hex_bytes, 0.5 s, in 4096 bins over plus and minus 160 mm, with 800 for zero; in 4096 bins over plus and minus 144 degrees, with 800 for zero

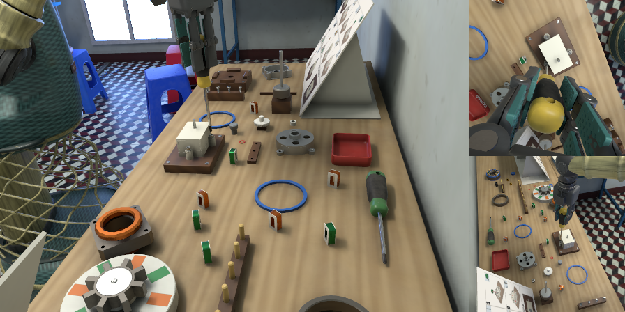R -85 208 734, 2 100 1, -55 0 84, 30. Camera 423, -4 51 86, 100 8 0

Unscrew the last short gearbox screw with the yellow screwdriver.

7DB8267FD8097FFB6DCF6
